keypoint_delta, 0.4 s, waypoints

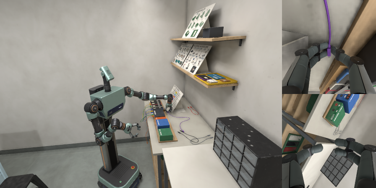R -78 765 1089, 77 57 27, 35 -75 56, 24, tips 0 -21 130, 12 20 131, -12 20 131. L 293 960 1784, -10 97 21, -97 -5 -25, 5, tips 0 12 146, 12 -10 146, -12 -10 147. Base. Camera 1800, -3 35 93, 100 8 0

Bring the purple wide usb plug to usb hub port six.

R500500500499503497502497503t500500500i500500500m500499500 L501501498504499501495499499t500493498i500503499m500506499 B500500500
